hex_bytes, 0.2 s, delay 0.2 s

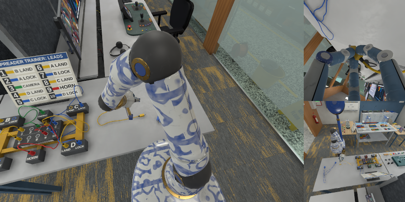R -101 614 456, 25 75 62, -96 9 27, 6, tips 0 -7 145, 12 5 146, -12 6 145. Base. Camera 1585, 0 81 58, 100 0 0

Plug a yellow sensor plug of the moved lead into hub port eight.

7BD80D7A27E580F9CBFFF80080080080080080080F7F97F3800800800
